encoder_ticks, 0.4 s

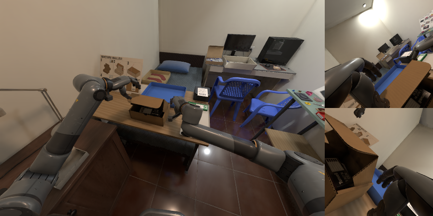R joints 45 46 -61 112 3 -58 69, 627 -24 111, 42 10 -90, 86 27 43, 66, tips 17 5 123, 27 88 125, 6 88 124, -16 88 121. L joints 19 43 -2 122 56 -62 3, 613 207 228, 40 -27 -88, -74 47 -48, 56, tips 17 -11 124, 27 -83 125, 6 -83 124, -16 -83 121. Torso joints 624. Base. Head 5 42. Camera 134 8 556, 74 7 -67, 9 -100 0
2557,2569,1352,3323,2087,1390,2837,66,17,5,123,27,88,125,6,88,124,-16,88,121,2267,2542,2026,3438,2681,1345,2080,56,17,-11,124,27,-83,125,6,-83,124,-16,-83,121,624,0,0,2048,2106,2525

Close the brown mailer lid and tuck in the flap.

2702,2530,1303,3082,2400,1567,2630,66,16,5,123,27,88,125,6,89,124,-16,88,121,2396,2469,1828,3450,2435,1214,2313,56,17,-10,124,27,-82,125,6,-83,124,-16,-83,121,624,0,0,2048,2106,2525
